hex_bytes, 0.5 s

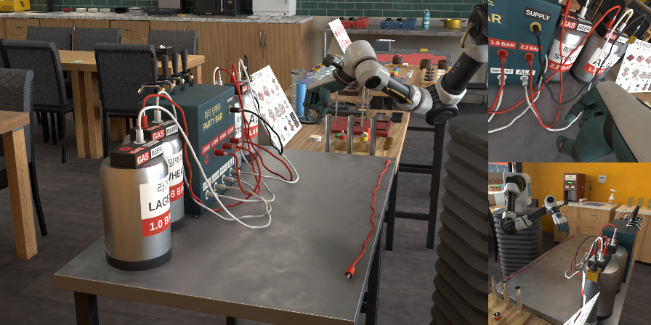R 195 406 1724, -21 97 -9, -61 -6 79, 11, tips 15 28 124, 15 66 125, 7 43 75, -10 40 66, -22 39 59. Base. Camera 630, 0 30 95, 100 0 0

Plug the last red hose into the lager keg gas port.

80E7FE806800800800E06800800800800800800800800800800800800800800800B45EFA6B7
